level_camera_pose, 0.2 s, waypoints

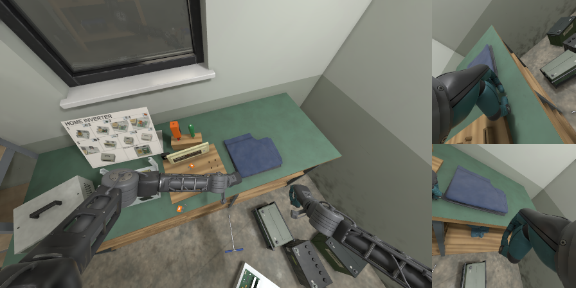R 352 711 136, 0 100 0, 18 0 98, 0, tips 18 39 106, 19 51 107, 6 44 68, -10 41 60. L 93 821 235, -6 99 16, -92 0 -38, 4, tips 18 -33 106, 18 -60 107, 7 -44 73, -10 -40 65. Base. Head 11 59. Camera 828, 0 86 52, 100 0 0
R588678284500600500518500598000t500500500i500500500m500500500r500500500 L523705309494599516408500462004t500500500i500500500m500500500r500500500 B500500500 E500500

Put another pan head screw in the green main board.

Rt500501499i500499499 L524706309493599516408500461006t500501501i499498501
